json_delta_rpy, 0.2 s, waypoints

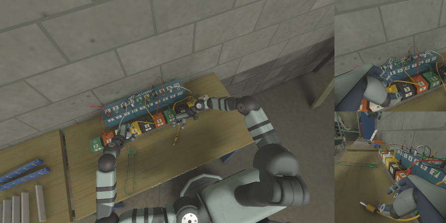R 504 65 891, -50 44 -74, 66 75 -1, 16, tips 12 19 104, 13 59 105, 5 36 62, -8 34 56. L 509 308 1078, 9 -58 -81, -99 -14 -1, 16, tips 13 -20 104, 13 -60 105, 5 -37 62, -8 -34 56. Base. Camera 119 223 1915, 45 -12 -89, -37 -93 -6

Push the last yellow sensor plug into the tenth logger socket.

{"right": {"position": {"x": -2.6, "y": 2.1, "z": -27.8}, "rotation": {"roll": 0.4, "pitch": 0.1, "yaw": -0.5}, "thumb": {"thumb_x": -0.2, "thumb_y": -0.1, "thumb_z": 0.0}, "index": {"index_x": 0.4, "index_y": -0.2, "index_z": 0.1}, "middle": {"middle_x": -0.1, "middle_y": 0.0, "middle_z": -0.6}, "ring": {"ring_x": 0.0, "ring_y": 0.0, "ring_z": 0.1}}, "left": {"position": {"x": 0.2, "y": -0.1, "z": -0.1}, "thumb": {"thumb_x": 0.0, "thumb_y": -0.1, "thumb_z": 0.0}, "index": {"index_x": 0.3, "index_y": -0.4, "index_z": 0.2}, "middle": {"middle_x": 0.0, "middle_y": -0.1, "middle_z": -0.5}, "ring": {"ring_x": 0.0, "ring_y": 0.2, "ring_z": -0.5}}, "base": {"forward": 0.0, "left": 0.2, "turn_left": 0.0}}
